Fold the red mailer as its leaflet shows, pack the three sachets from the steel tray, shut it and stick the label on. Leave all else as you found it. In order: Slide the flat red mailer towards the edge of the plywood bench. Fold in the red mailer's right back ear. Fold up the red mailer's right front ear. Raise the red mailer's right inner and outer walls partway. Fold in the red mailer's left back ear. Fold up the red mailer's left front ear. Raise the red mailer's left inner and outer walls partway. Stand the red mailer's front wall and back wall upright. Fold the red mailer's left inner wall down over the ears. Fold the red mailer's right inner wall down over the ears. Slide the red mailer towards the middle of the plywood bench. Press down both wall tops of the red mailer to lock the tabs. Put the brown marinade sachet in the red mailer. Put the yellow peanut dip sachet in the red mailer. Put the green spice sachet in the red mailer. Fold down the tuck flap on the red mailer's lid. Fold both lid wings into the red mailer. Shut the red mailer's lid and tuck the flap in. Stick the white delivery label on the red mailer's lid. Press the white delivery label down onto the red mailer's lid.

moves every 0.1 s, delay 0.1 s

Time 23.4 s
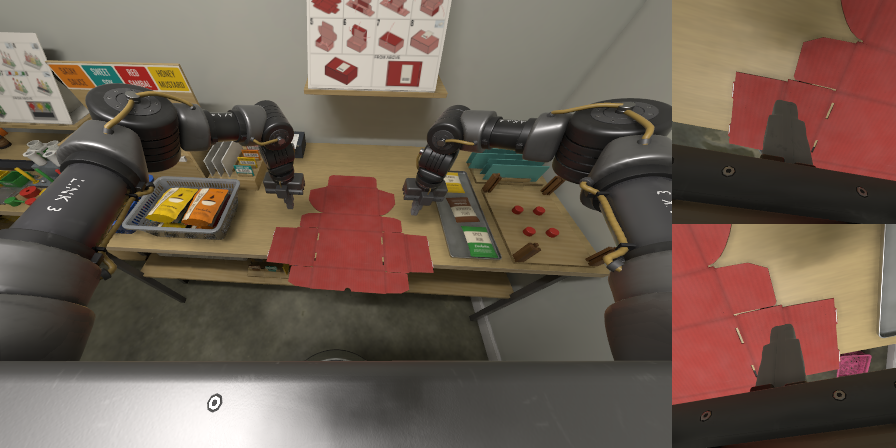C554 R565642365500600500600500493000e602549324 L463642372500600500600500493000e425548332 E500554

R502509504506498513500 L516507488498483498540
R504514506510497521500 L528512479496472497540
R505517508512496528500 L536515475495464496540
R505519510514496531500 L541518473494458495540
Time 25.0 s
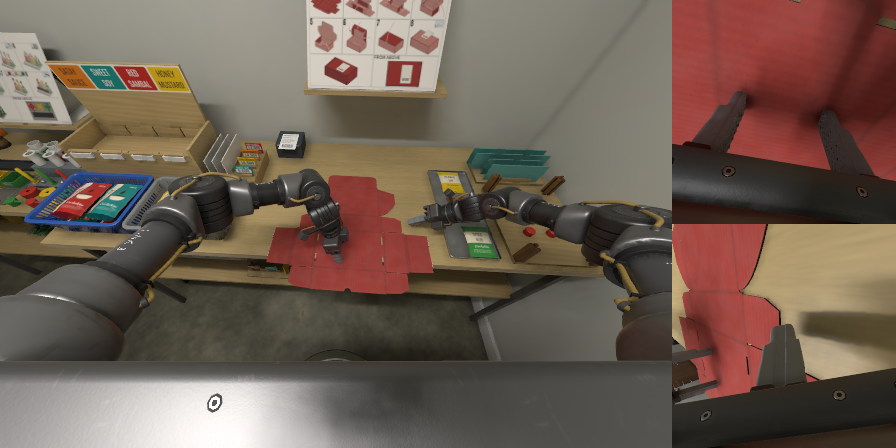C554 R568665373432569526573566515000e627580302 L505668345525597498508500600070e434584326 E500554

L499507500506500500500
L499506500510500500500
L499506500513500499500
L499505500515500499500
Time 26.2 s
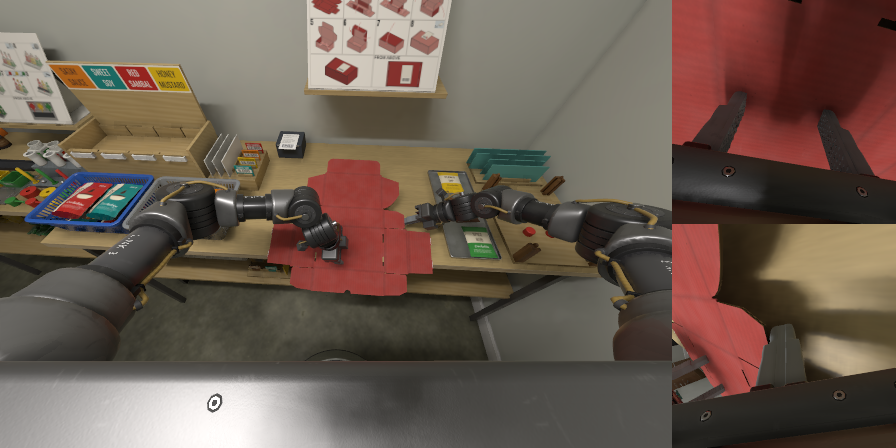C554 R561661372436572527576563514000e627578303 L506666344527593525507472596070e427587324 E500554

R489465492498503490500
R481469495497503489500e498472512 L500509502500500501500
R476478500495503489500 L500509502497500501500
R473490505491502492500 L500510502493501501500
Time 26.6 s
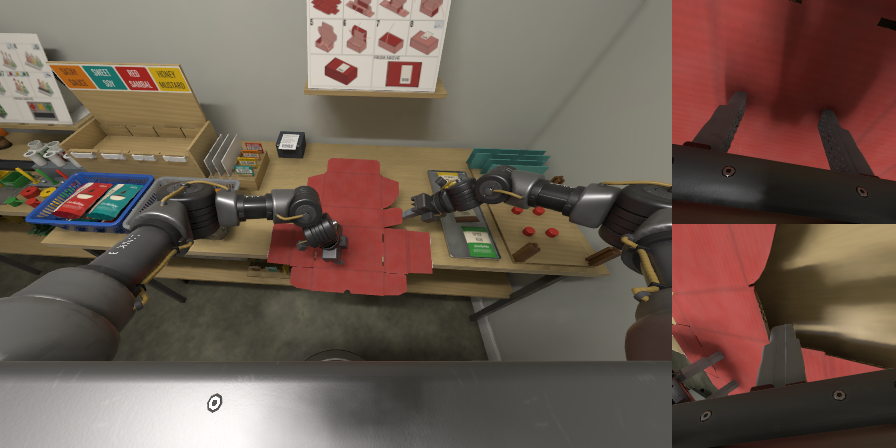C554 R555649370448581527585552508000e627568308 L505666345526594523507474596070e428586325 E500554

R473500510488501496500 L499511502490501500500
R471509512486500499500 L499511502488500501500
R469516513486500500500 L499511502487500501500
R468523511487500500500 L499511501488500501500
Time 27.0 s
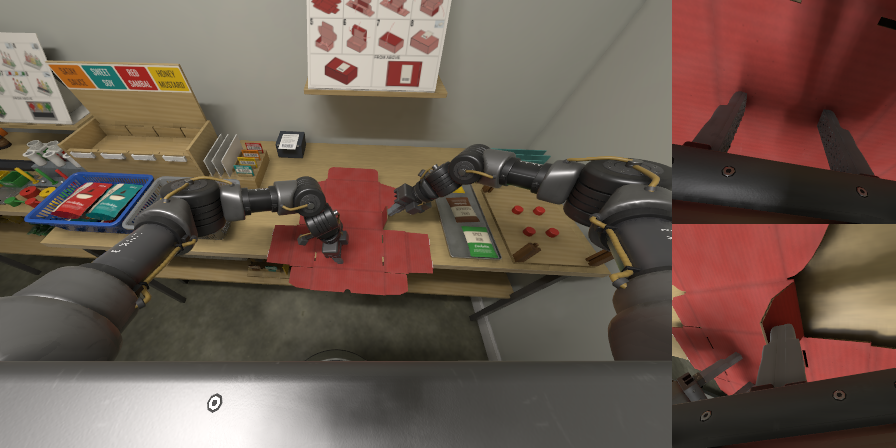C554 R544651374451586512587550498000e611567319 L505667345525597507508491599070e431585326 E500554

R470527509489500501500 L499510501491500501500
R475528506 L499509501495500501500
R481526504498500500500
R487523502
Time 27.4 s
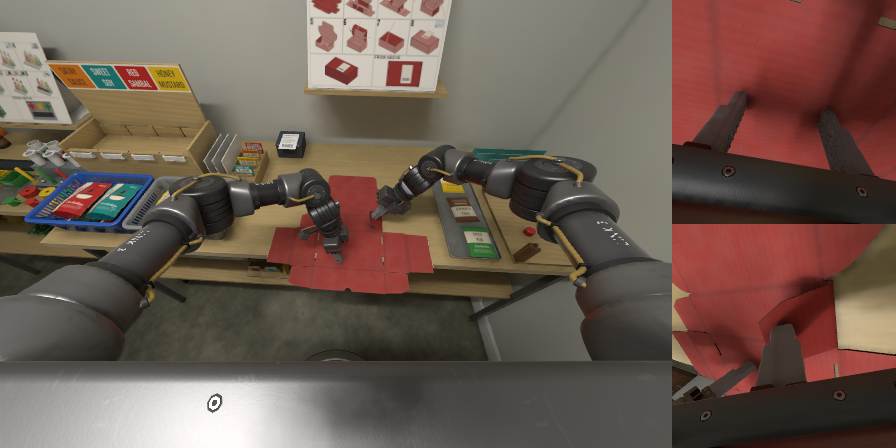C554 R534662376450587504586550493000e595574324 L506668345524597498508500600070e434584326 E500554

R492519502
R496512502
hold
L499508500500500500500
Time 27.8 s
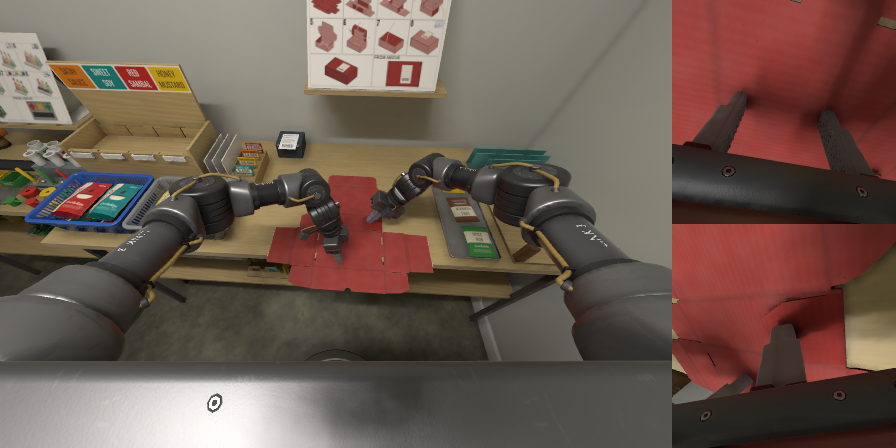C553 R531666377450587504586550493000e592577325 L505668345524597498508500600070e434584326 E500554

hold
hold
R505496491
R512488478
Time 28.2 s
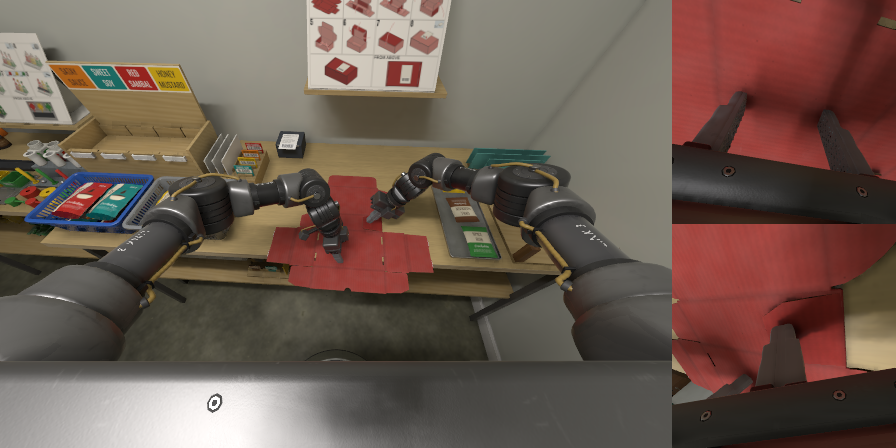C554 R532665375450587504587550494000e594576324 L506668345525597498508500600070e434584326 E500554

R522482460500500502500
R530479448500500504500
R535487440500500507500e570495459
R537495439500500509500
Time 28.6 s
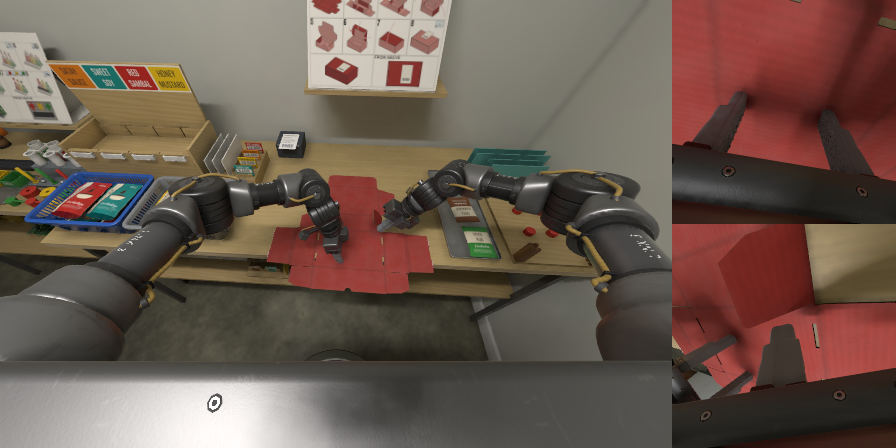C554 R542659356447584505584554494000e618574313 L505668345525597498508500600070e434584326 E500554

R538501438500499510500
R538503439500499510500
R538507439500499510500
R534515442500500509500
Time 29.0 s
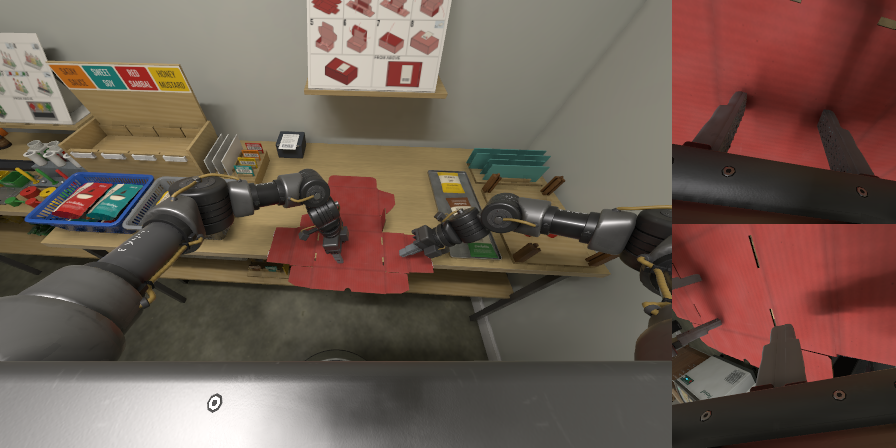C554 R557660331436577505577564495000e640575290 L505668345525597498508500600070e434584326 E500554

R524535456500500507500
R511551472499500505500
R491546487
R477525497500500500500e486518512
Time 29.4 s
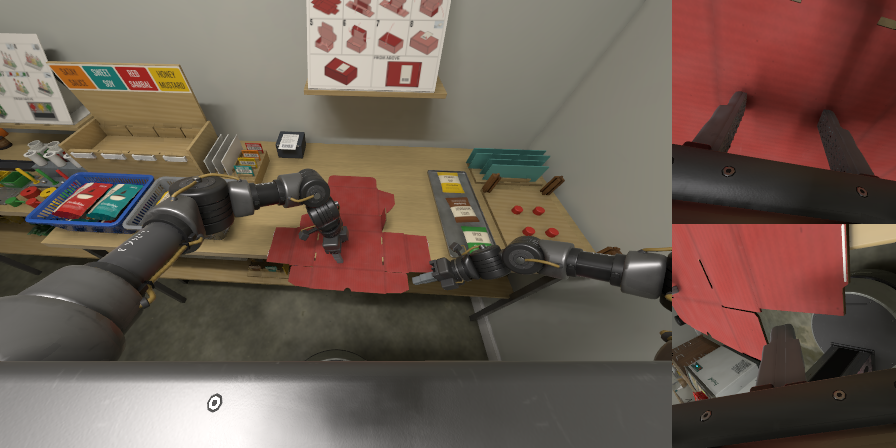C554 R562675318431572505572570494000e643583281 L505668345524597498508500600070e434584326 E500554

R481498501500500497500
R492478501500500494500
R497468501499500492500
R493468501499500491500
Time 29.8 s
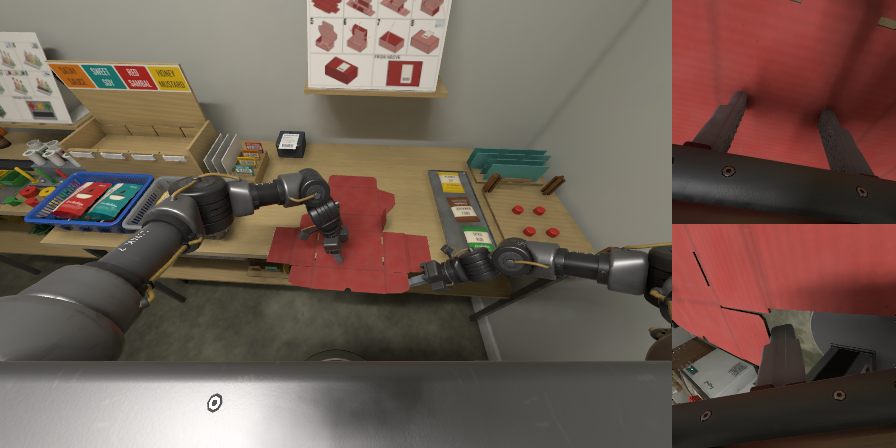C554 R557669318436576505576565494000e642580284 L505668345524597498508500600070e434584326 E500554

R486471502499500490500
R480473502499499490500
R475477503499499490500
R472481503499500492500
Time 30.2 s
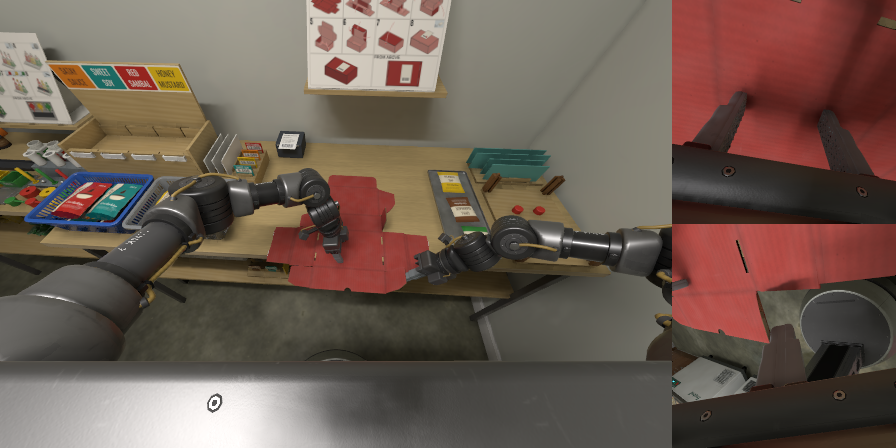C554 R550659318446584504584554494000e639574292 L505668345524597498508500600070e434584326 E500554

R468488503499500495500
R466494503
R465503503
R467510503500500500500e473511521
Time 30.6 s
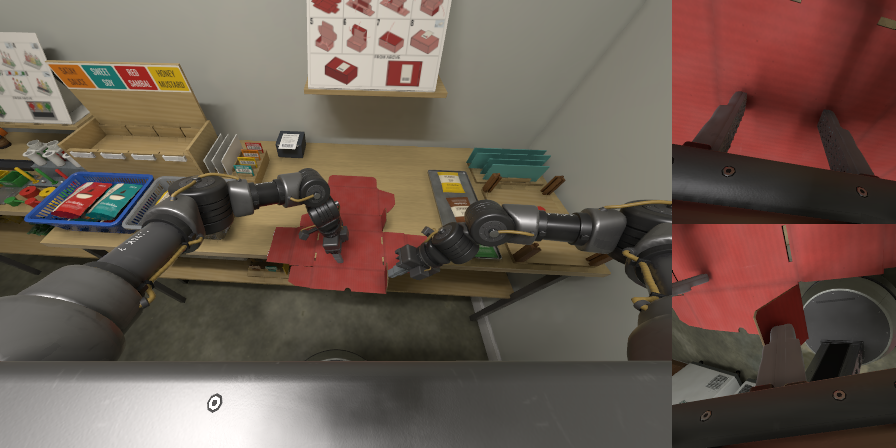C554 R538656319450587503586550494000e629576302 L505668345524597498508500600070e434584326 E500554

R471519503
R476524503
R484524502
R491519501
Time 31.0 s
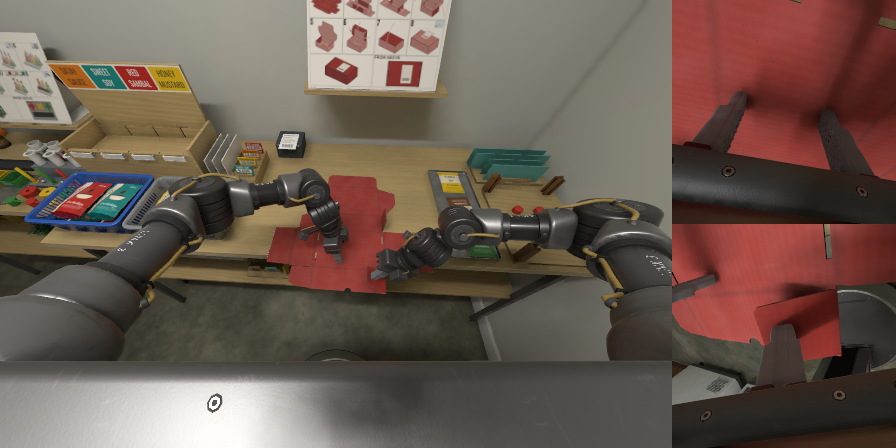C554 R528664319450587503587550494000e620583307 L506668345525597498508500600070e434584326 E500554

R497511501
R499505501
hold
hold
R506490501
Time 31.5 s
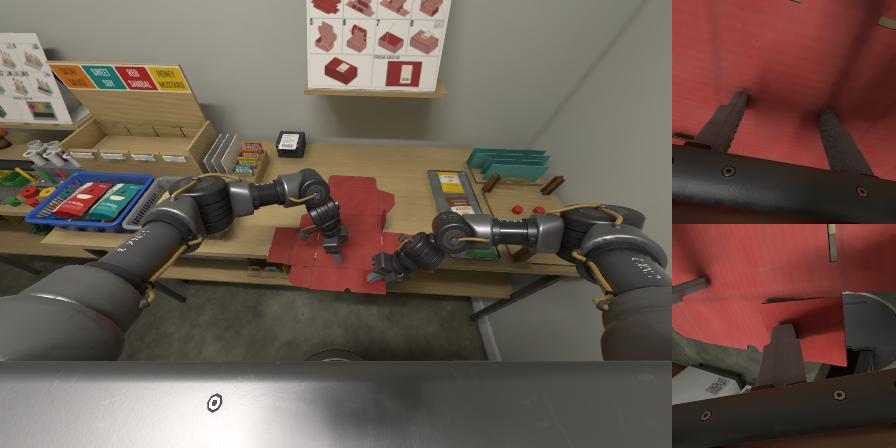C554 R527666320450587504586550494000e619585307 L505668345524597498508500600070e434584326 E500554

R513477501
R525462501
R536456500500502501500
R546467501502512504500
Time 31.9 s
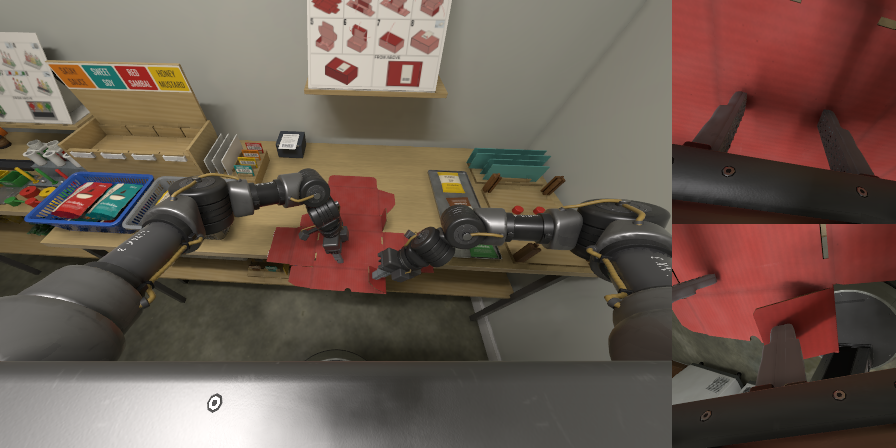C554 R534656319450587504586550494000e628575304 L506668345525597498508500600070e434584326 E500554

R550487501504523507500e552489443
R545510502505532510500
R538525504506536511500
R534534504506538511500
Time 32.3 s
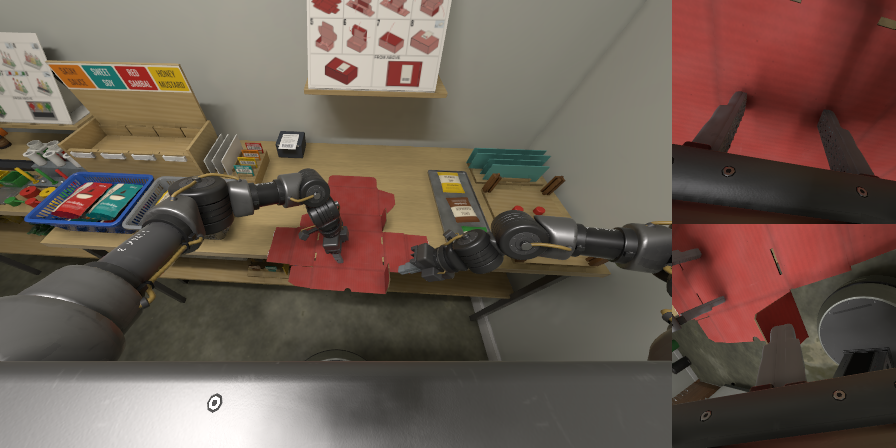C554 R551653320446580525575559470000e645576281 L505668345524597498508500600070e434584326 E500554

R534538505506537511500
R531544506506533509500
R525549507505527507500
R514548510503517504500e485534494
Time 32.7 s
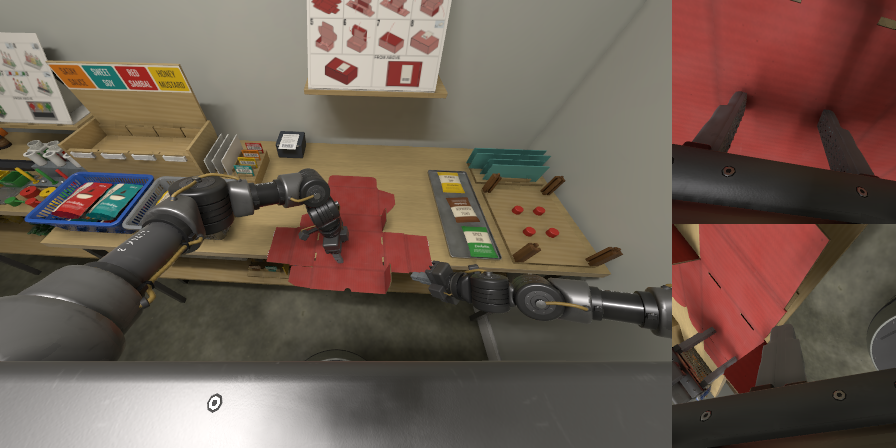C554 R564668321455571555546571446000e647588265 L505668345524597498508500600070e434584326 E500554

R506542514502508502500e483527506
R502527522e487516512
R502510525
R505485518
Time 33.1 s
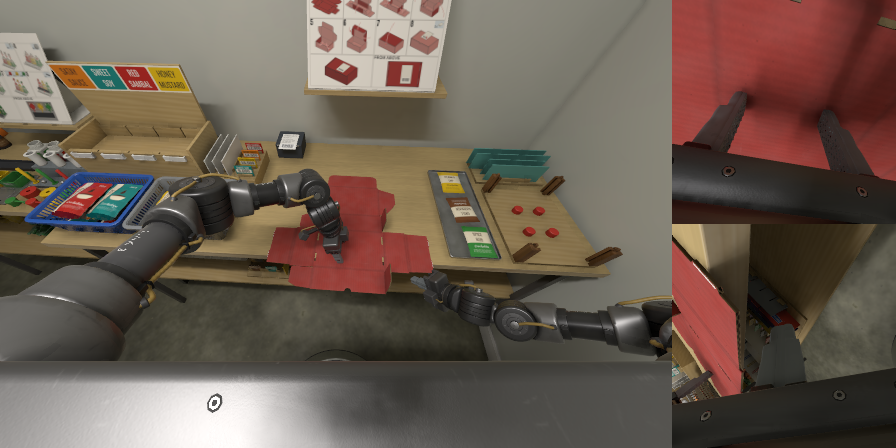C554 R567681327459568561538573444000e642595268 L506668345525597498508500600070e434584326 E500554

R508467507
R506456501
R499454501
R491455502
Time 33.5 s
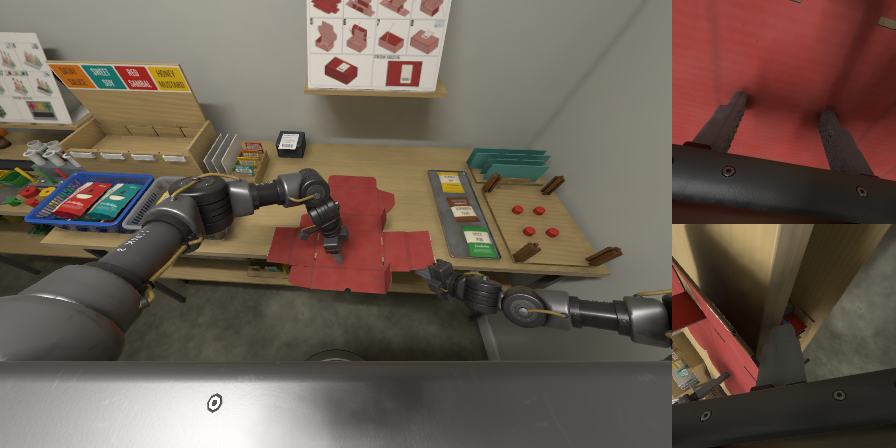C554 R569668330460568561538573443000e648586267 L505668345524597498508500600070e434584326 E500554

R484457503
R477460504499497500500
R471463506497493499500e496484525
R465471508495485497500e489482539
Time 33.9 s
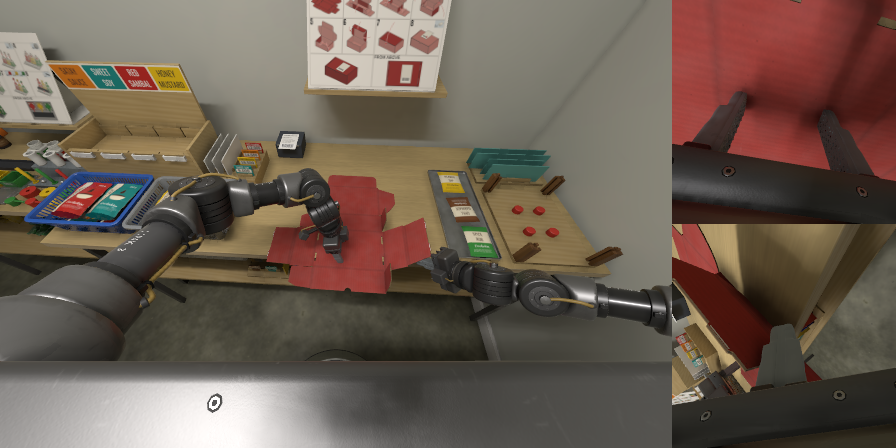C554 R562652331458569560539573444000e649580271 L505668345524597498507500600070e434584326 E500554

R459478511494479495500e481481552
R456488512493475492500e471486559
R455495512492474491500e463488562
R455504510493474491500e458492558
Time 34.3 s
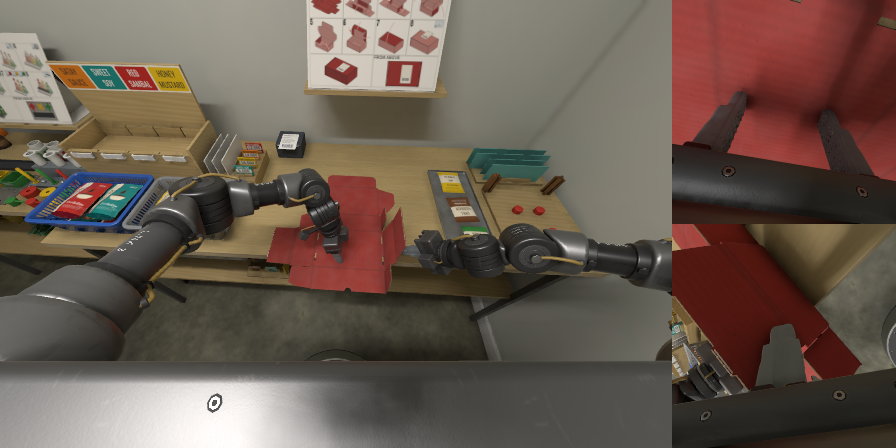C554 R547644334450576541559565453000e639574292 L505668345524597498507500600070e434584326 E500554

R457510509494475491500
R465514506496480492500
R474513504497487495500
R486509502499493497500
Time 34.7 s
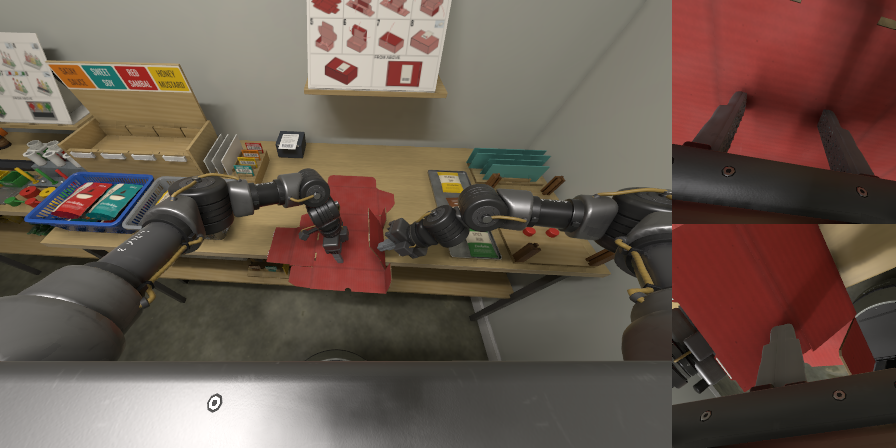C554 R532648337450584520578554469000e624573308 L506668345525597498507500600070e434584326 E500554

hold
R500501500500500500500
hold
hold
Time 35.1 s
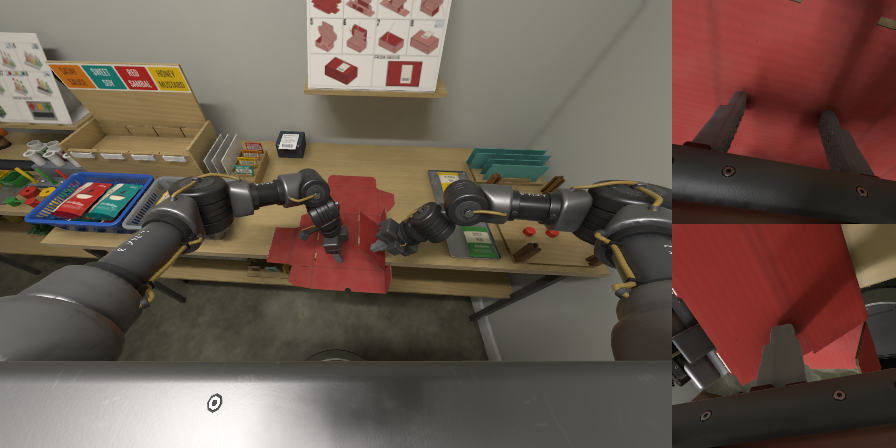C554 R529649337450585518580553472000e622573310 L505668345525597498507500600070e434584326 E500554

R500496496
R501491491
R502485484
R502481479
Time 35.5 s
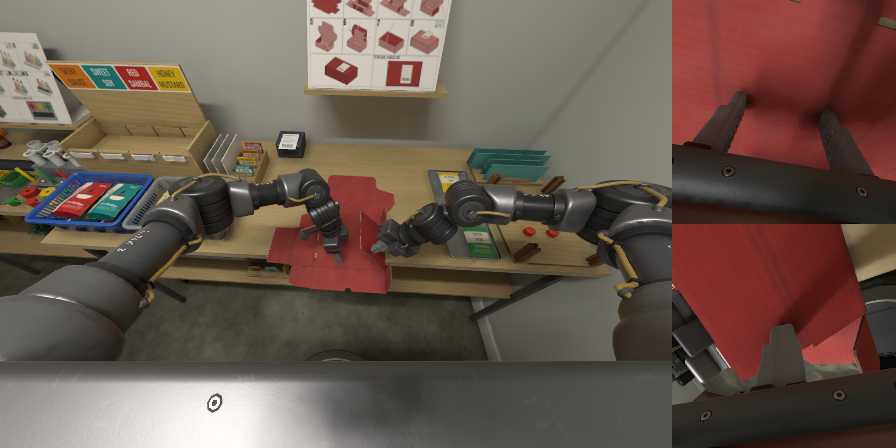C554 R530647334450585518580553472000e624572309 L506668345525597498507500600070e434584326 E500554

R503479476
R502480478499501500540 L499506500500501500460
R500492490495507499540 L499495500501502500460
R496505505491515499540 L497484502503505499460e491487505
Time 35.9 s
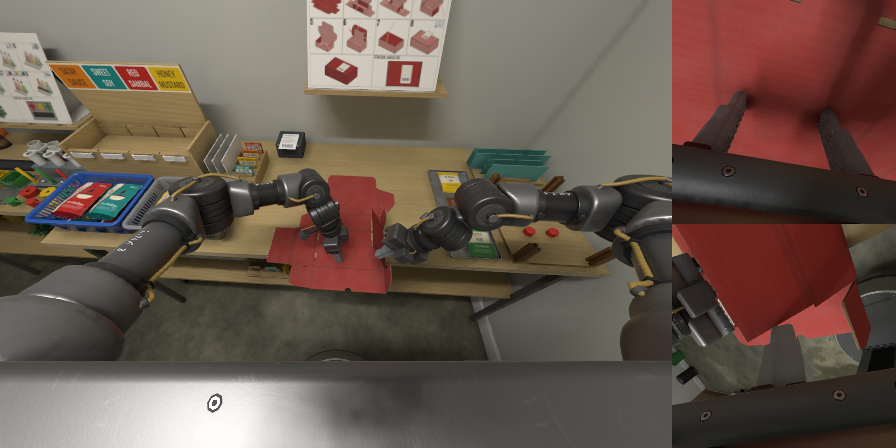C554 R530639325450585518579553470000e625568309 L505668345525597498507500600068e433584326 E500554

R492518516486525498540 L486475512511516497460
R489524520482533497540 L472475521518527495460
R488526521480537496540e461503524 L465482525523534494468
R488526521480539495500e460503523 L464488527525537493500
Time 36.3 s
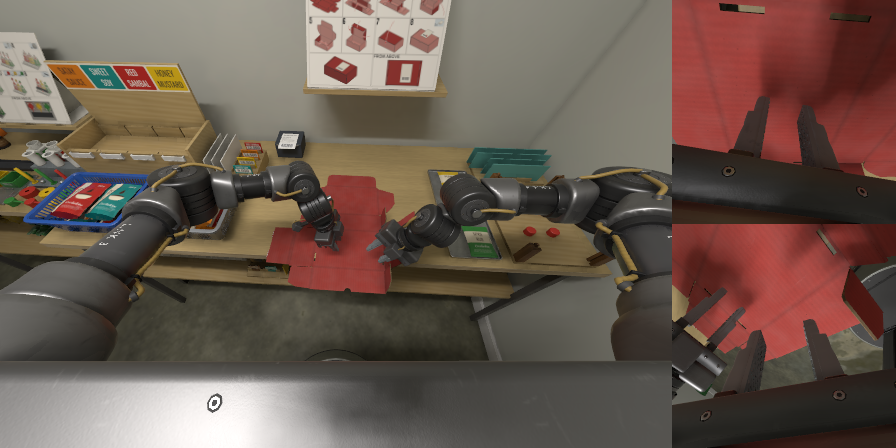C554 R527645330459590517563541434052e613570316 L498659350529595508531483593014e418577327 E500554

R488526522480539495500 L465492526525538493500
R489527521480538496500 L467493526525537493500
R489529521481536497500 L468493525525537493500
R490531518483532497500 L467493525525537492500
